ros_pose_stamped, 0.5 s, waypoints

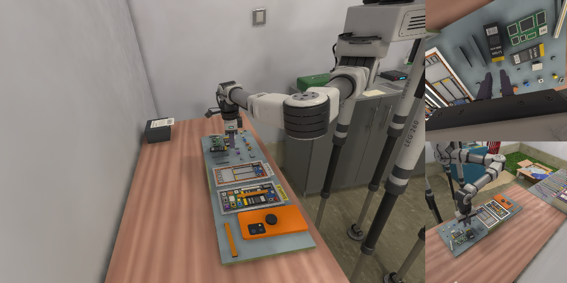R 629 -109 53, 0 0 -100, -15 -99 0, 18. Base. Camera 750 642 544, -5 -85 -53, -99 12 -11
pose: {position: {x: 0.6293, y: -0.1094, z: 0.0528}, orientation: {x: -0.997, y: 0.075, z: 0.000, w: 0.002}}
gripper: {position: 0.0180}
base: {forward: 0.0000, left: 0.0000, turn_left: 0.000}

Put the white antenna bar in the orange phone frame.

pose: {position: {x: 0.6863, y: -0.2544, z: 0.0490}, orientation: {x: -0.987, y: 0.161, z: 0.000, w: 0.002}}
base: {forward: 0.0002, left: 0.0000, turn_left: 0.000}
